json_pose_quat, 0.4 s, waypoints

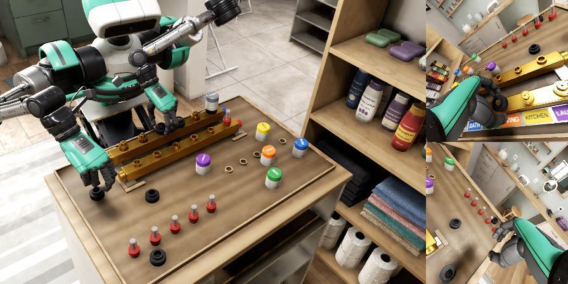R 581 -299 1022, 0 0 -100, 94 35 0, 28, tips 15 25 124, 24 68 125, 6 68 126, -10 40 66, -21 39 59. L 401 -19 944, 0 -2 -100, -96 -29 1, 47, tips 15 -16 125, 24 -78 126, 6 -78 125, -10 -40 66, -21 -39 59. Base. Camera 1216 -487 1707, -57 49 -66, 60 80 6
{"right": {"position": [0.581, -0.299, 1.022], "rotation": [0.000, 0.570, 0.822, -0.002], "gripper": 0.028, "thumb": [0.015, 0.025, 0.124], "index": [0.024, 0.068, 0.125], "middle": [0.006, 0.068, 0.126], "ring": [-0.010, 0.040, 0.066], "little": [-0.021, 0.039, 0.059]}, "left": {"position": [0.401, -0.019, 0.944], "rotation": [0.008, 0.804, -0.595, 0.004], "gripper": 0.047, "thumb": [0.015, -0.016, 0.125], "index": [0.024, -0.078, 0.126], "middle": [0.006, -0.078, 0.125], "ring": [-0.010, -0.040, 0.066], "little": [-0.021, -0.039, 0.059]}, "base": [0.000, 0.000, 0.000]}

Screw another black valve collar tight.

{"right": {"gripper": 0.027, "thumb": [0.015, 0.026, 0.124]}, "left": {"position": [0.401, -0.021, 0.945], "rotation": [0.003, 0.976, -0.216, 0.001], "gripper": 0.027, "thumb": [0.015, -0.028, 0.125], "index": [0.024, -0.066, 0.126], "middle": [0.006, -0.066, 0.125], "little": [-0.021, -0.039, 0.060]}}
